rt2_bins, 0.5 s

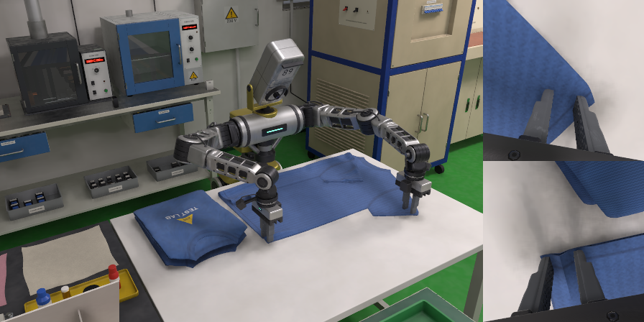R 497 -279 15, 1 0 -100, -100 1 -1, 25. L 620 227 15, 0 0 -100, 100 -1 0, 25. Base. Camera 1514 -906 854, -79 43 -43, 49 87 -3

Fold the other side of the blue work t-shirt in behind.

0 125 128 128 129 128 128 214 125 128 126 128 127 128 215 128 128 128
